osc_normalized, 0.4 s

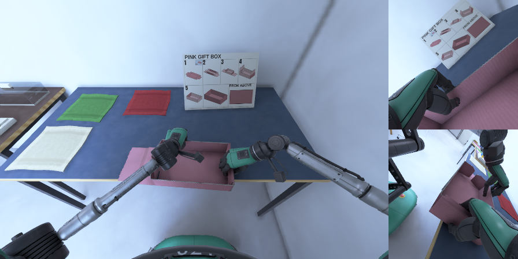R 376 -150 20, 0 5 -100, 5 100 5, 4, tips 16 46 121, 21 65 124, 4 66 124, -13 67 121, -27 69 110. L 500 48 54, 34 -4 -94, -93 16 -34, 0, tips 15 -36 124, 22 -50 126, 5 -49 122, -13 -49 120, -27 -50 109. Base. Head 0 44. Camera 111 0 575, 67 0 -74, 0 -100 0

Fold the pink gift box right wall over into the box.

[0.002, 0.000, 0.000, 0.000, 0.000, 0.000, 1.00, 0.000, 0.000, 0.000, 0.003, -0.016, -0.005, 0.000, -0.013, -0.005, 0.006, -0.023, -0.001, -0.001, -0.018, -0.002, 0.001, 0.001, 0.031, 0.000, 0.000, 0.000, 1.00, -0.008, 0.095, 0.027, 0.010, -0.067, 0.024, 0.000, -0.039, 0.021, -0.003, -0.026, 0.011, -0.001, -0.013, 0.000, 0.000, 0.000, 0.000, 0.000, 0.000]
